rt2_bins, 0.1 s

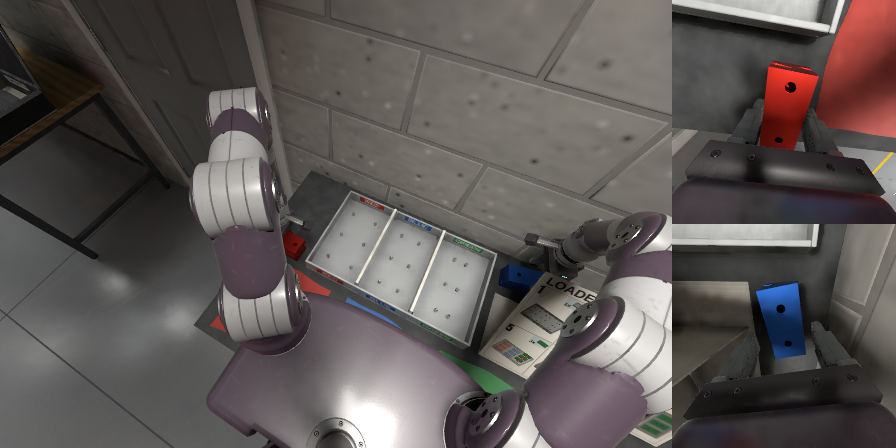R 530 -314 90, 0 1 -100, 98 19 0, 74. L 303 375 59, 1 0 -100, -100 4 -1, 54. Base. Camera 2 32 876, 44 24 -86, 48 -88 0

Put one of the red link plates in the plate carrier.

0 128 128 128 128 128 128 55 128 128 128 128 128 128 137 128 128 128
